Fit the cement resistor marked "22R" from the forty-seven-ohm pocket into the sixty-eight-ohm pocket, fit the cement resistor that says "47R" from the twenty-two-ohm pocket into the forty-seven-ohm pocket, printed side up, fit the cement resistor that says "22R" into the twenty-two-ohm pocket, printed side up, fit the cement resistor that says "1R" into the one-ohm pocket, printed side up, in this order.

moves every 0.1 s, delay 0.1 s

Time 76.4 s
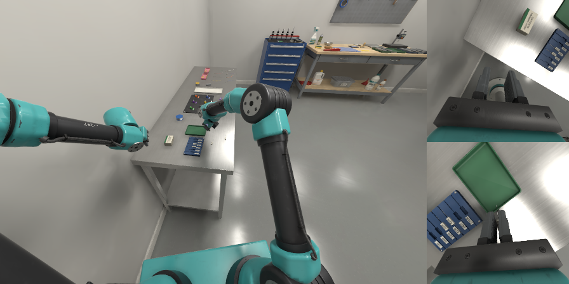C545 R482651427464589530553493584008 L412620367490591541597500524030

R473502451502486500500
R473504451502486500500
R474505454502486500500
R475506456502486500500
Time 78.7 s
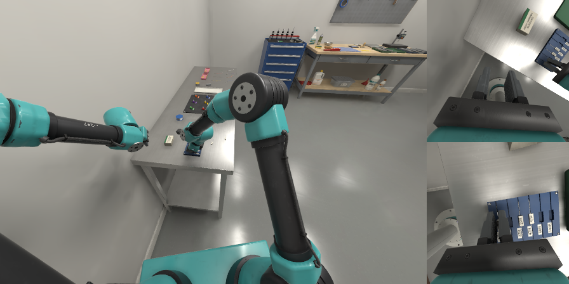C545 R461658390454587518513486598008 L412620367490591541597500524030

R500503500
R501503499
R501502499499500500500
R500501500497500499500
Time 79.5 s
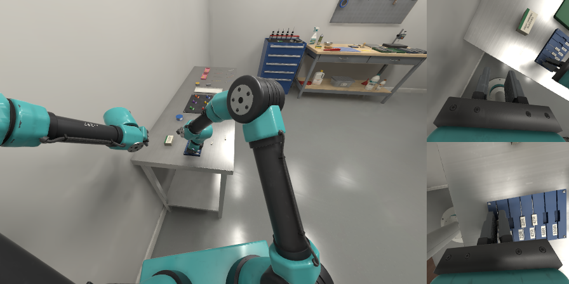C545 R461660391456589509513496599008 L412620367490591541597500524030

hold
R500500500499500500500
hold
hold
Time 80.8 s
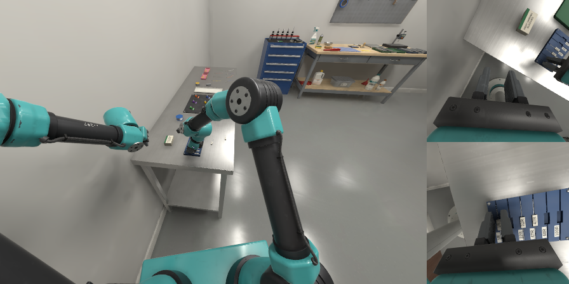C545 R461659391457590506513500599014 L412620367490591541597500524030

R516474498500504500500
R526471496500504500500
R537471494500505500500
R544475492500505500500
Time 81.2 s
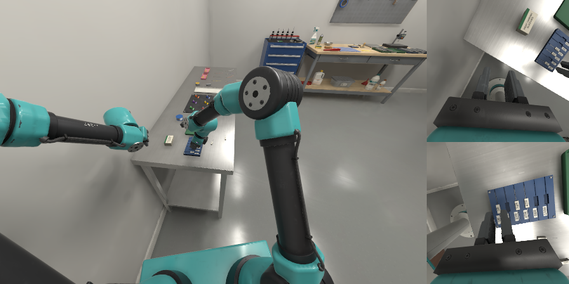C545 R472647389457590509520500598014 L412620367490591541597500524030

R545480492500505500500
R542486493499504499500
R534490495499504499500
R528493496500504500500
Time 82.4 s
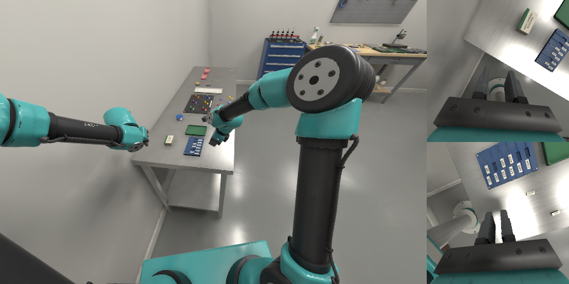C545 R495638385459590513530500595014 L412620367490591541597500524030

hold
hold
hold
hold
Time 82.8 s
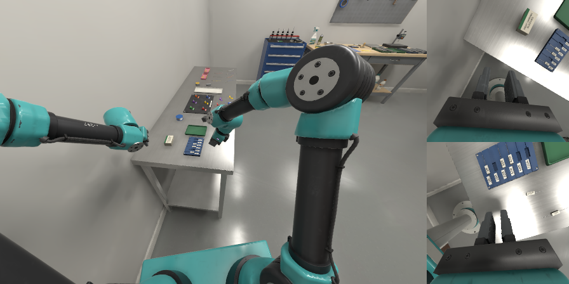C545 R495638385459590513530500595014 L412620367490591541597500524030

done
